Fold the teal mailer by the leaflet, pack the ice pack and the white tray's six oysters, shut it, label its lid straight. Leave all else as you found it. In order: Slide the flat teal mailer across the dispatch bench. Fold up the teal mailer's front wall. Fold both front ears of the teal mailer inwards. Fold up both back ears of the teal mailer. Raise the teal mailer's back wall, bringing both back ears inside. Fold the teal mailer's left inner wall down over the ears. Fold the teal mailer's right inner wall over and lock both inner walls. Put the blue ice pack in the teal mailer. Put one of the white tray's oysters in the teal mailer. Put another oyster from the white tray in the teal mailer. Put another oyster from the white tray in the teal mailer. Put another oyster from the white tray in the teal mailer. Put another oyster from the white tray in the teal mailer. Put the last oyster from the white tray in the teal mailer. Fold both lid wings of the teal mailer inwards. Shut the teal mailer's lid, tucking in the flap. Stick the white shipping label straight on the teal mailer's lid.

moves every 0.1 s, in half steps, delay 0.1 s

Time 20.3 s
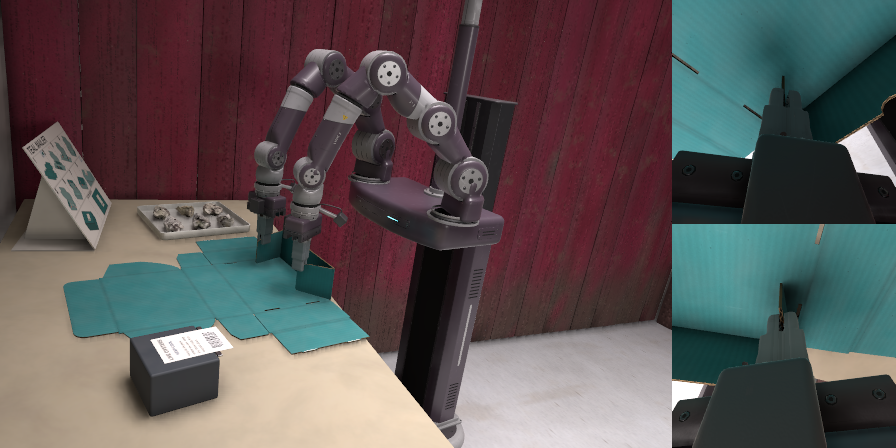C517 R464619578500600499427501568003e493503604 L491619536500600500537500593003e526501546

R488468530502538501500 L514498456500412500500
R482454514499518502532 L521498460500420500504
R458452501497506503500 L523498467500430500500
R429472494493500504518 L521488477501448498522
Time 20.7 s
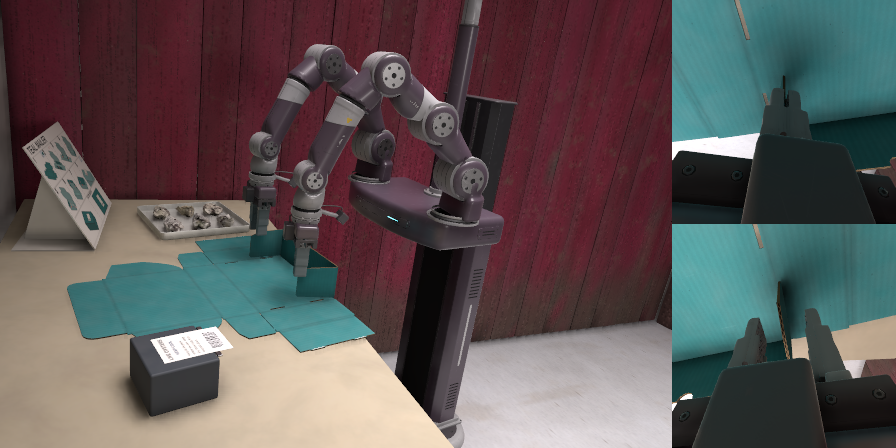C517 R459613585500600499453501588046e493500610 L493619527499600500473500596002e527501540

R404504489490498506500 L512468485501466498500
R387524488490496508519 L497454479500482500526
R383530489488496507500 L480454466499496504500
R393538488490498506511 L459472444500502508519
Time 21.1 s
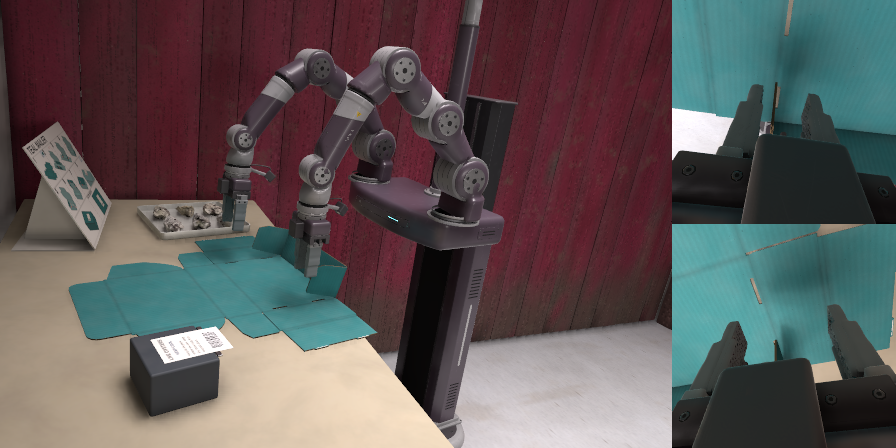C517 R439612582496600493451505587083e484505611 L495613522499600500447500585045e532498538

R414552489494498500500 L442502422499502510500
R444564491499498496500 L432524407501502513518
R475570493505498491500 L428530404500502515500
R497560497506500491500 L438538415499502512511
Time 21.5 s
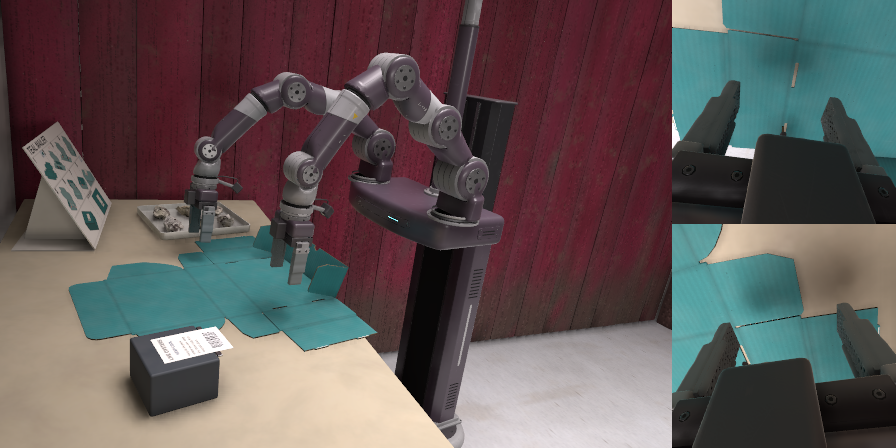C517 R420623580498599489450509586094e471523610 L483612506492600501448495585082e529504530

R504542499504500493500 L450552431502504507500
R506522500503500497500 L466562456505504497500
R504510501 L484568483506502491500
R502502501500500500500 L496560499505500491500
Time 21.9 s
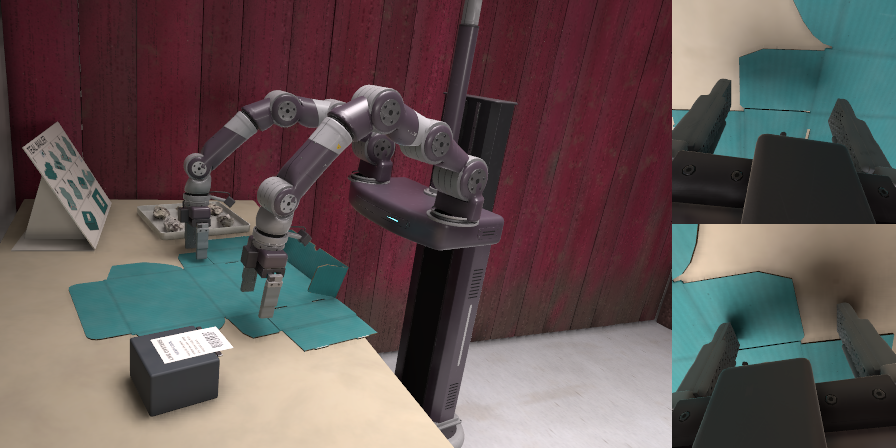C517 R420633579504600492450509586094e467533608 L472623491489599504450491586093e522521520

L501544504504500493500
L501524504
L501510502501500498500
hold
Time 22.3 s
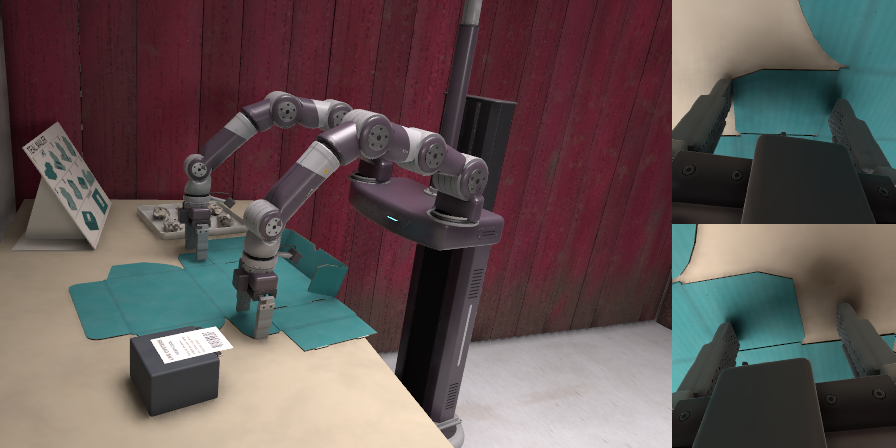C517 R420633579504600493450508586094e467533608 L471633491495600507450491586093e519531517

hold
L504484499499500502500
L511474499499498504500
L519484497499494504500
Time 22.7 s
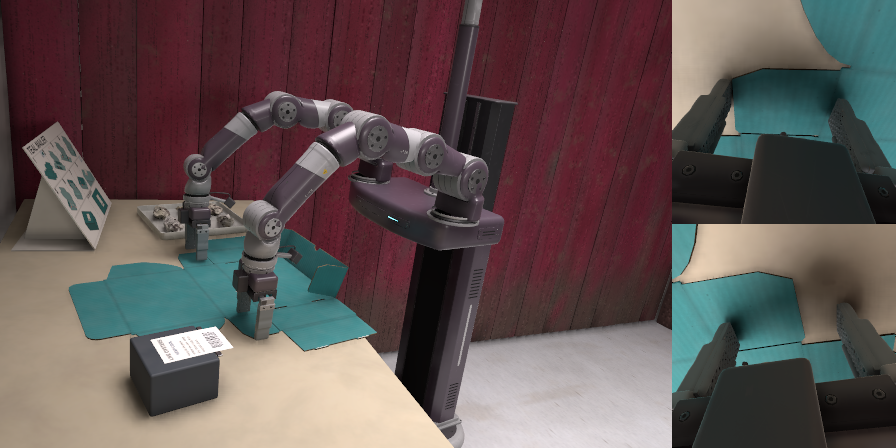C517 R420633579504600493450508586094e467533608 L471633491496600507449492586093e519531518

L522502496499492502500
L515514498
L506518500503500497500
L502512501
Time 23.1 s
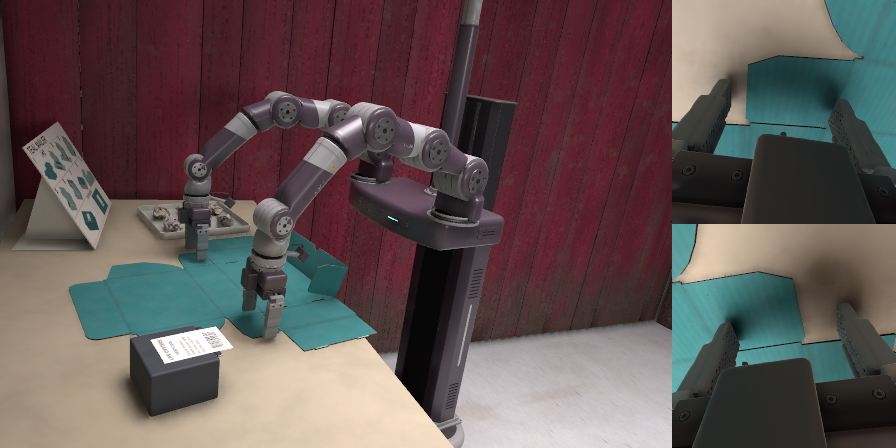C517 R420633579504600493450508586094e467533608 L475632490494600506446491584093e521528517

hold
hold
R508500486498496499500 L496502507
R515498469498494499500 L493500512
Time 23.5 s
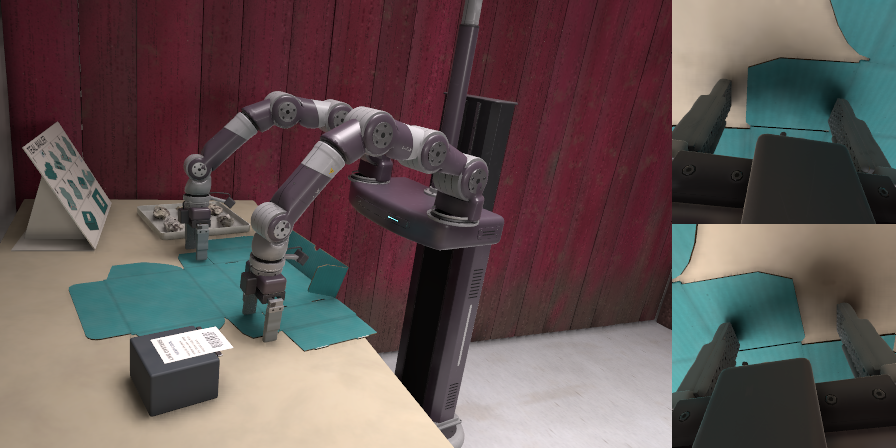C517 R420633579504600493450508586094e467533608 L475634490495600507446491584093e520530516

R519498461500492500500 L492500514
R518496463500494500500 L493500512
R516496471498496499500 L494500513
R511498480 L494500513
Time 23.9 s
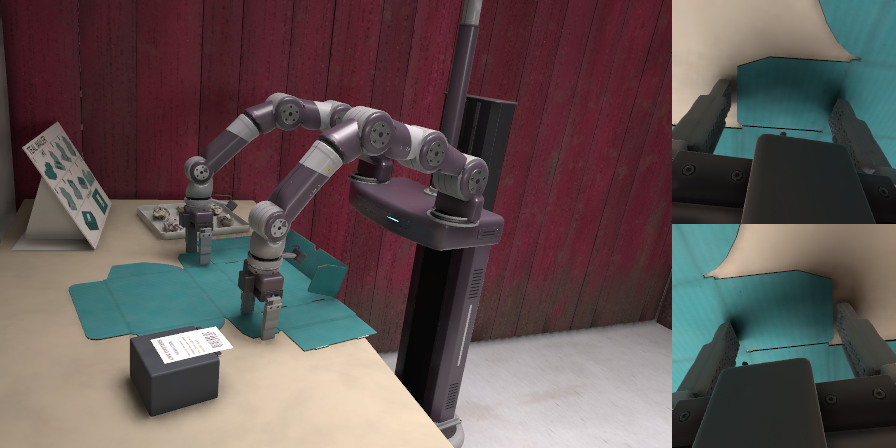C517 R423633572504600493446508584094e469534603 L474634492496600507446492584094e519529518

R510498484
hold
hold
hold
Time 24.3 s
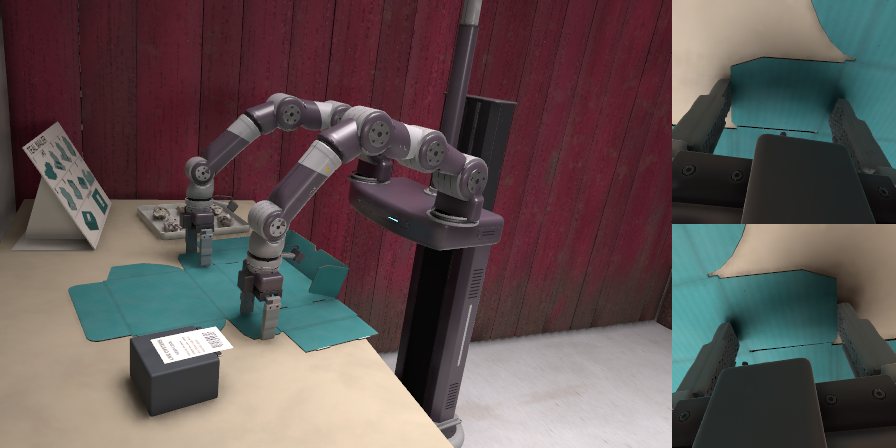C517 R423633571504600495445506583094e470534602 L474634492496600505445493584094e519529518

R509480488490502499500 L494480515504502509500
R509462488483502502500 L494462515504500516500
R514452485481502503500 L493450519506500518500
R517452482481502503500 L492452523507500519500
